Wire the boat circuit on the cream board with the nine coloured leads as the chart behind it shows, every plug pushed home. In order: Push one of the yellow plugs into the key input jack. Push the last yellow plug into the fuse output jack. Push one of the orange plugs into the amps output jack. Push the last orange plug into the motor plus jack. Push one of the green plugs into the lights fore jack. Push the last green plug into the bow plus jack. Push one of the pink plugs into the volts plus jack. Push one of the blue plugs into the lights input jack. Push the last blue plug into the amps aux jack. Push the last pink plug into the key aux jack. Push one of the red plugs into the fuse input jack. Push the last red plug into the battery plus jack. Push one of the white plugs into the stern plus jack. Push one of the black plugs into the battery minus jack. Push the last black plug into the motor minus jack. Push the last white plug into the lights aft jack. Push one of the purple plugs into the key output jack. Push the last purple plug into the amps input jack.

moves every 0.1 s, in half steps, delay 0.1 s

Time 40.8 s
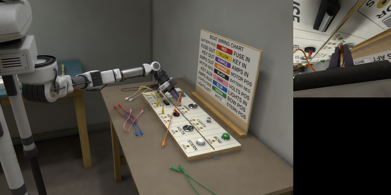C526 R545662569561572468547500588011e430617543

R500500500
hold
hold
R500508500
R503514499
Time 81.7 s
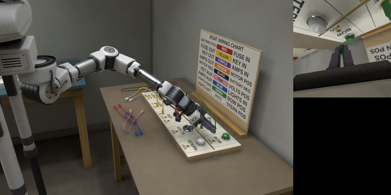C526 R571657483574565483523500597011e453587535

R500528500
hold
R500504500
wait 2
R500506500499500497500
R500512500501500494500
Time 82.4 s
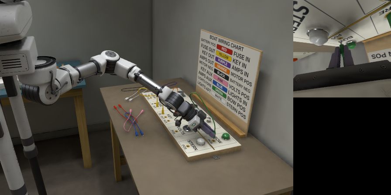C526 R571662483574565483522500597011e454592535

R500516500
R500514500
R500510500
R500510500
R500512500499500502500
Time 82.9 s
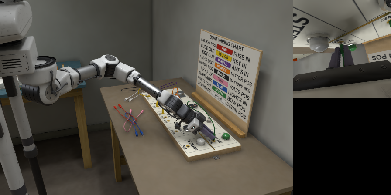C526 R571665483576563483522499597011e452597536

R500516500
R500520500
R500522500
hold
R499514502501498503500
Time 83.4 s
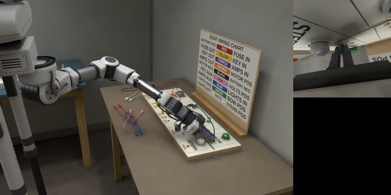C526 R571667483576562483523500597011e452599536

hold
hold
R500508500501500503500
R500504500501500503512
R500502500
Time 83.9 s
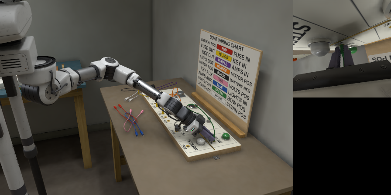C526 R571667483577562483522500598011e452600536

hold
hold
hold
hold
R500498500
R495494502
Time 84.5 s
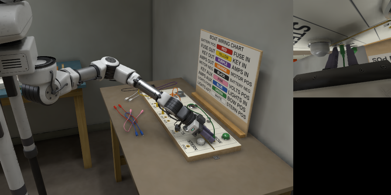C526 R571667483576563483522499598023e452599536

R488488503
R471478506499502502500e480468515
R455466510502504505500
R438454515505510513500
R427450514507516523500
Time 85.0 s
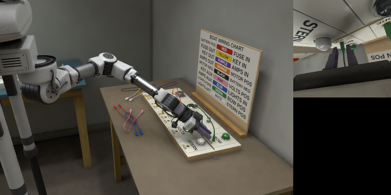C526 R566663484575564483523499597023e449593538

R425450517509520528500e479344483
R429454519510522529500e469392490
R430460522511522532500e459452507
R416460531516528536500e448482520
R401460541520534543500e446500525
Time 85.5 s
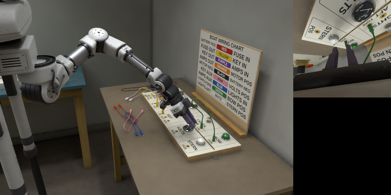C526 R548651489555580478538499592023e441566538

R388460553523536544500e448500522
R386466563527536546500e454500518
R384470566530536543500e461496512
R386474567533536542500e464492510
R385482569536536540500e467496509
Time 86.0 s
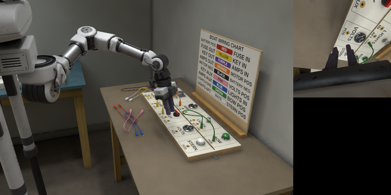C526 R522642502517598487563499577023e429565543

R386490572538536536500e464500510
R389500571541536535500e464502510
R389510571543536531500e463502509
R389516571545536531500e458500509
R386516572547534527500
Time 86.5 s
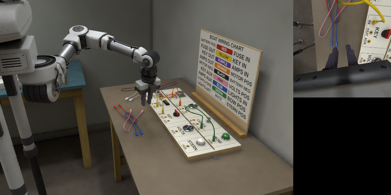C526 R494640520489598519584499554023e419564545

R387516570549534523500
R389516571548536521500e443486499
R392518568549534519500e438496504
R399522567547532513500
R428526563540528508500
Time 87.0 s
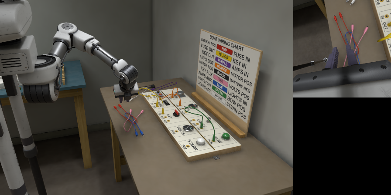C526 R466644537484578560596500526023e405561546

R462530557531522506500
R505540554518512504500
R538548549510506503500
R559552548
R567552545
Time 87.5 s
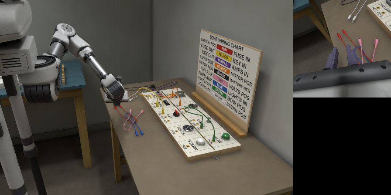C526 R460653551492562578599500510023e403564547

R564548542
R556542536e542534505
R541530526e530522503
R527520517e520514501
hold
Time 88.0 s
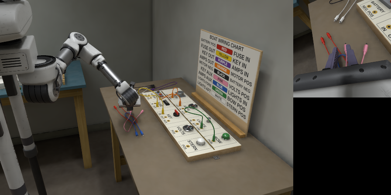C526 R474664561491561579599501510023e414574549

hold
R500498500
hold
hold
R500506504500502500500
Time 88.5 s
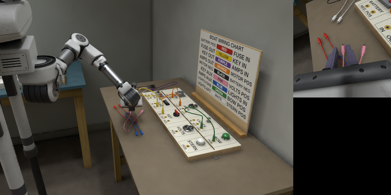C526 R475665562492561579599500510023e415574549

R498514508500506500500
R495526515500510500500
R493532519500512500500
R496532518500510500500
R497526512500506500500
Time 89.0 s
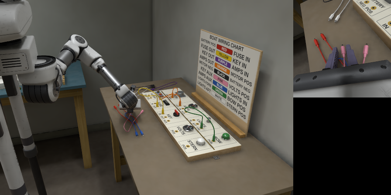C526 R475670565497561579600501503023e413576549

R499518506
R499514502
R500510500
R501508498
hold
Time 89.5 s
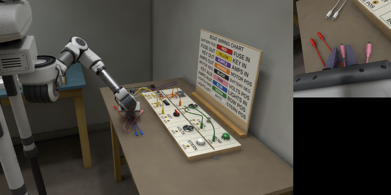C526 R474674566498561579600501502023e413579550

hold
R500504500498502499500
R500504500498502499477
hold
hold
hold
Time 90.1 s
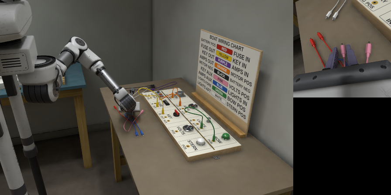C526 R474674566499561579600500501023e413579550

hold
R500504500
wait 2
R500492500
R498478499
R495450493496498500500
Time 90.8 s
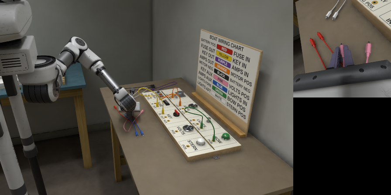C526 R474674566499561579600500501011e412579550

R485430484491496500500e461458494
R475420473485492499500e436462496
R463422462479488499500e426460491
R457420451470486499500e417470489
R458414444466484497500e413480487
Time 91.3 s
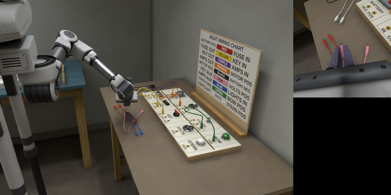C526 R470658561496569572600500506011e401569548

R470410441464482496500e426482487
R486408445465482494500e450474483
R505402447465484494500
R516400448465484494500
R525398448466484493500
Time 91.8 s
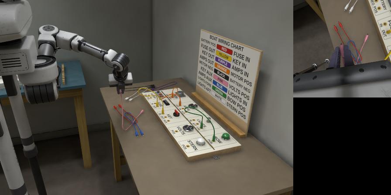C526 R464635548490587548598500520011e385563545

R527398449465482490500e505480494
R527398449465482490500e508478493
R525398448465482490500e510480494
R525398448466484488500e513484495
R527398449467484486500e513484495
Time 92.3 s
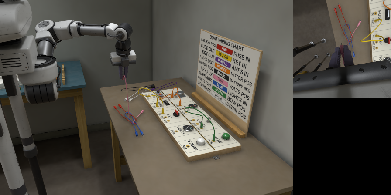C526 R470610535493598519594500534011e385558543

R527398449467484486500e513484495
R526398446469484485500e519498502
R526398446469484485500e526512510
R525400448468484483500
R525400448468482483500
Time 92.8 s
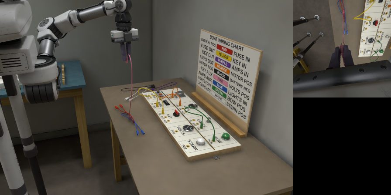C526 R476584522504600492588500547011e390556543

R525402448471484482500e512482493
R523410451473486483500e509480491
R519424460476488484500
R514446471483490490500
R509466482490494493500e513504504
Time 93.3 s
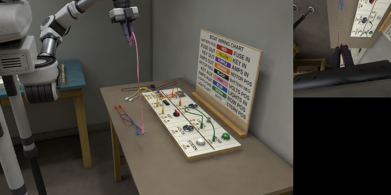C526 R482561510521593470581500558011e393553542

R504484491
hold
hold
hold
hold
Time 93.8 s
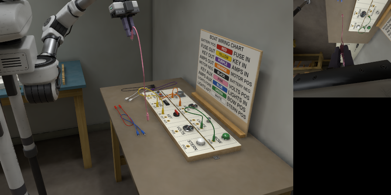C526 R483556507525591467580501561011e395553542

hold
hold
hold
hold
hold
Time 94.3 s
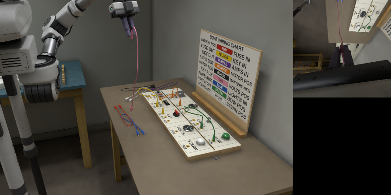C526 R483556507525591467580501561011e395553542

hold
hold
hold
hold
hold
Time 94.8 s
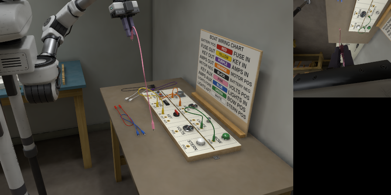C526 R483556507525591467580501561011e395553542

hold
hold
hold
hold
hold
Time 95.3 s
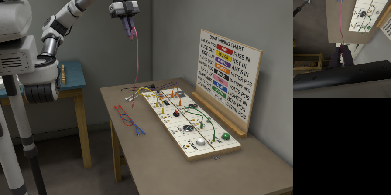C526 R483556507525591467580501561011e395553542

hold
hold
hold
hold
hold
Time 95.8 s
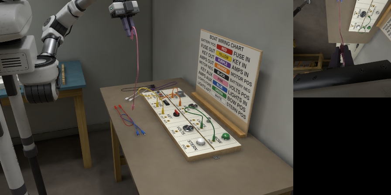C526 R483556507525591467580501561011e395553542

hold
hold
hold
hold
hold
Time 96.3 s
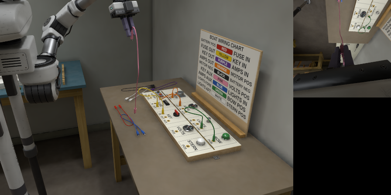C526 R483556507525591467580501561011e395553542

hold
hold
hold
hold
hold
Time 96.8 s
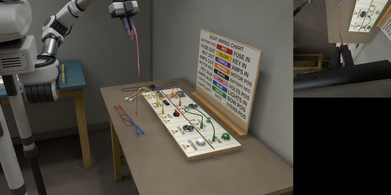C526 R483556507525591467580501561011e395553542

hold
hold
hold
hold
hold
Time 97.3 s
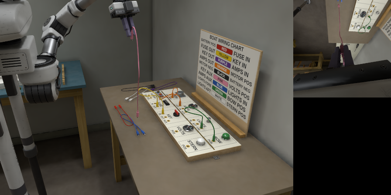C526 R483556507525591467580501561011e395553542

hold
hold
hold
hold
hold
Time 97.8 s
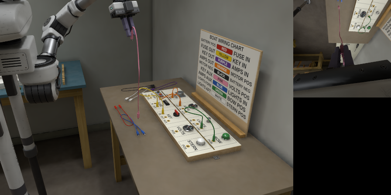C526 R483556507525591467580501561011e395553542

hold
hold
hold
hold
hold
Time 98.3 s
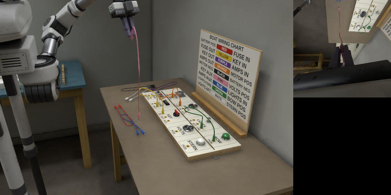C526 R483556507525591467580501561011e395553542

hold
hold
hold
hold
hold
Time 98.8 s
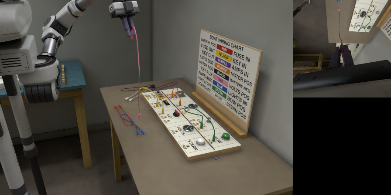C526 R483556507525591467580501561011e395553542

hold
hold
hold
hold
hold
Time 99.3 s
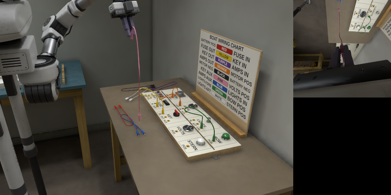C526 R483556507525591467580501561011e395553542

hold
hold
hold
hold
R506498483498498499500
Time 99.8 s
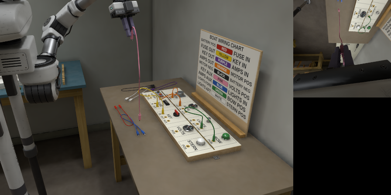C526 R483556507525591467580501561011e395553542

R513498464
R521504437498496499500e538506505
R528512418498496499500e552512507
R533522398496494498500e567518508
R539526386496492498500e580518505
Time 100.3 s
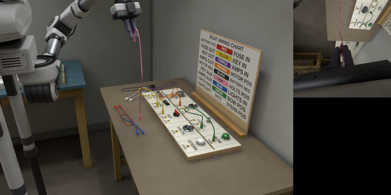C526 R487557496526591467578501562011e401554543

R541526378495492496500e586512497
R541526378495492496500e589506489
R540526379495492497500e591502481
R540526379496492498500e603506474
R540528379497492496500e608506465
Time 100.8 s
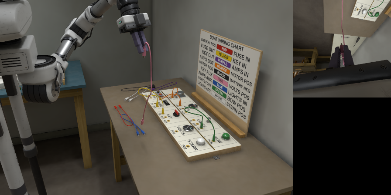C526 R497564467531589466574501568011e422556541

R540530384497492496500e603508461
R530542404495492496500e575506467
R519556432495492496500e542508482
R505578471495492496500e505522507
R492598503496492498500e483542527
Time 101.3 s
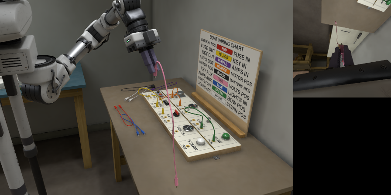C526 R505573441536587466569500573011e443557533

R484614528496492498500e462558542
R479620539497492496500e451568547
R477620544497492496500e443570546
R475620543499490497500e443570539
R478618545499490497500e439568535
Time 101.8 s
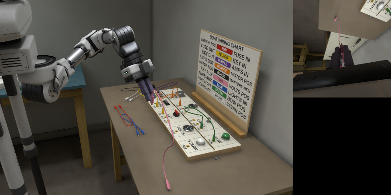C526 R501601446540585466564501577011e434571543

R484614548499492497500e433568532
R499600557497492496500e432568525
R518582569497492496500e439566517
R541560582497492496500e446552512
R560542593499492497500
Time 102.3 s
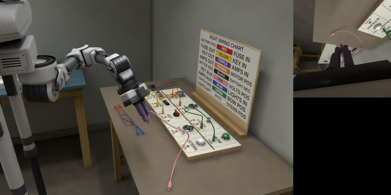C526 R500627459545583467558501582011e419589550

R572532601499490497500
R574528604500490496500
R574528604498490495500e489526499
R575526602498492495500e496524500
R571530596498492495500e506526496
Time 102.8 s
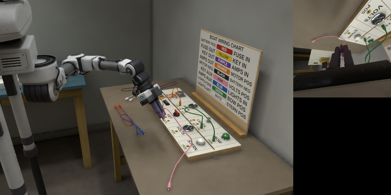C526 R516636483550581469552501585011e412598551

R565534587500492496500e511528496
R550542568499492497500e511524496
R535552548
R520560523
R507566508501500498500
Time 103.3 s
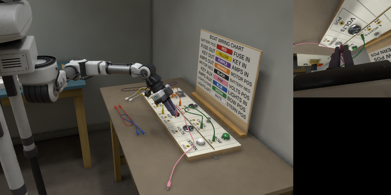C526 R531646502553580471547501588011e414605550

R500564500
R499554502
R500538500e500516496
R500526500e501504498
hold
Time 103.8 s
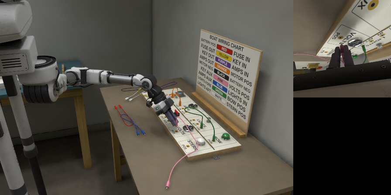C526 R532661503554579471547500588011e413613548

hold
hold
hold
hold
R501506498502500505500
R503512499505498509500
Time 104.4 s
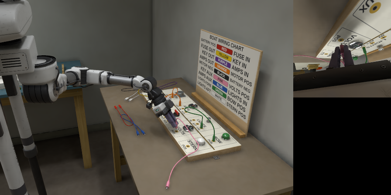C526 R532662503553579471547500588011e413613548

R503514499
R500512500503500504500
R498510499
R498508499
R500512500
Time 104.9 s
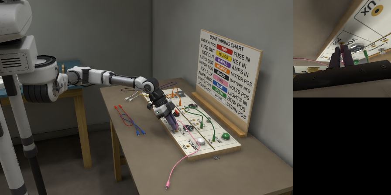C526 R532665503550582473547500588011e416612548

R500516500501500503500
R500518500
R500520500
R498520499
hold
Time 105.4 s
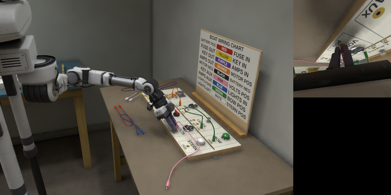C526 R532667503550582473547500588011e416613548

hold
hold
hold
R500506500499500502500
R500504500499500502512
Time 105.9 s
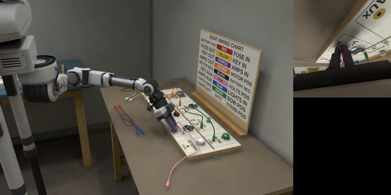C526 R532667503550582473547500588011e416614548

R500502500
hold
hold
R500500500
R496494503
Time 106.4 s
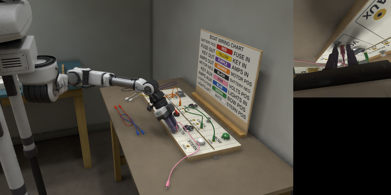C526 R532667503550582473547501588023e416614548

R491486505
R481472507502498501500
R475464506503494504500
R471462504505484509500
R471468500506472516500e503452508
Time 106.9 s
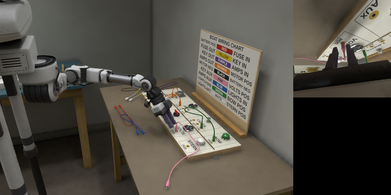C526 R528662504549584476544500590023e413611549

R471476491507460523500e524444505
R470480484507454528500e539442501
R472482480505450531500
R472480480502448532500
R471482482500446533500
